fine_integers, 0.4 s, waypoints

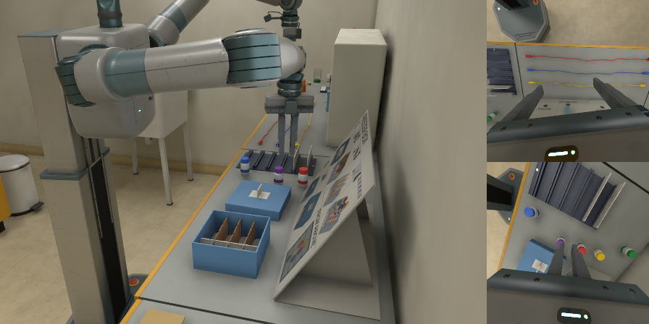R 553 -57 108, 0 -1 -100, 99 15 0, 18. L 561 448 242, 0 0 -100, 0 100 0, 128. Base. Camera 520 -1123 539, -8 91 -40, 100 8 -1
55323,-5684,10772,20505,23764,-141,1833,56055,44821,24196,14,-31400,6,12800,0,0,0

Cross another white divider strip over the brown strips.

58510,5371,9569,24004,20146,-10,1833,56065,44768,24213,13,-31411,10,12800,-10,-7,2
